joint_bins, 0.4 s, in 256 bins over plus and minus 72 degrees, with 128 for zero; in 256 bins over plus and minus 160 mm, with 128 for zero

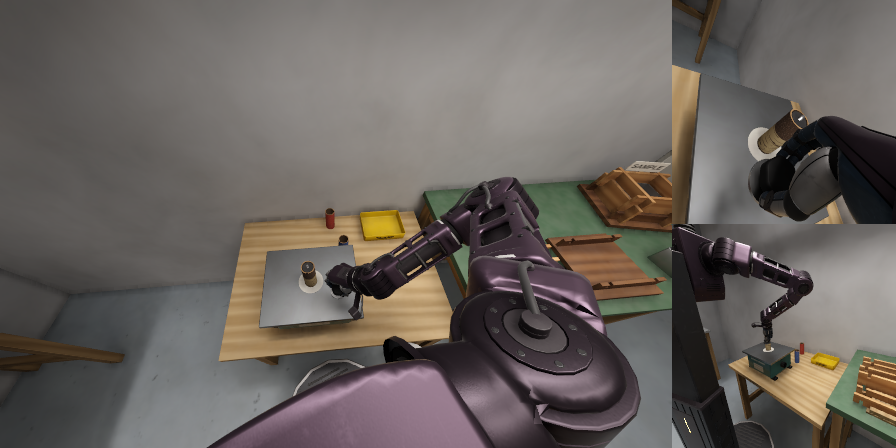R joints 64 56 -125 125 -7 -48 89, 331 -141 296, 0 0 -100, 88 48 0, 34, tips 13 16 105, 18 63 106, 3 63 106, -10 55 102, -23 56 92. Torso joints 919. Base. Head -25 53. Camera 116 -35 931, 54 -25 -80, -42 -91 0

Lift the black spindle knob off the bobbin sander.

105 116 136 99 111 135 144 62 128 128 128 128 127 128 128 128 128 128 128 128 128 128 128 130 128 128 128 128 128
